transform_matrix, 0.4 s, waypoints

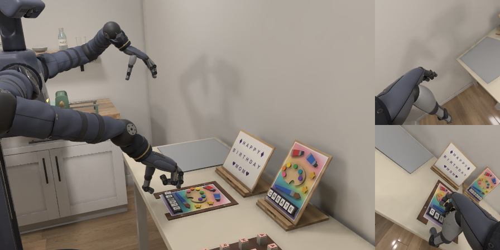R 442 -409 30, 0 0 -100, 100 5 0, 42, tips 14 11 114, 14 92 117, 6 44 74, -10 40 66, -21 40 59. L 498 168 280, 0 0 -100, -100 0 0, 96, tips 15 12 123, 21 -106 124, 4 -106 125, -13 -107 122, -28 -104 102. Camera 254 -1282 495, 28 91 -29, 95 -30 -4
right matrix: -0.052 0.999 0.000 0.442 0.999 0.052 -0.001 -0.409 -0.001 0.000 -1.000 0.030; gripper: 0.042; thumb: 0.014 0.011 0.114; index: 0.014 0.092 0.117; middle: 0.006 0.044 0.074; ring: -0.010 0.040 0.066; little: -0.021 0.040 0.059
left matrix: 0.000 -1.000 -0.001 0.498 -1.000 0.000 0.000 0.168 0.000 0.001 -1.000 0.280; gripper: 0.096; thumb: 0.015 0.012 0.123; index: 0.021 -0.106 0.124; middle: 0.004 -0.106 0.125; ring: -0.013 -0.107 0.122; little: -0.028 -0.104 0.102

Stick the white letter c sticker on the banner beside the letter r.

right matrix: -0.051 0.999 0.000 0.466 0.999 0.051 -0.001 -0.463 -0.001 0.000 -1.000 0.088; gripper: 0.040; thumb: 0.015 0.010 0.116; index: 0.015 0.085 0.117; middle: 0.006 0.044 0.075
left matrix: 0.000 -1.000 -0.001 0.498 -1.000 0.000 0.000 0.167 0.000 0.001 -1.000 0.280
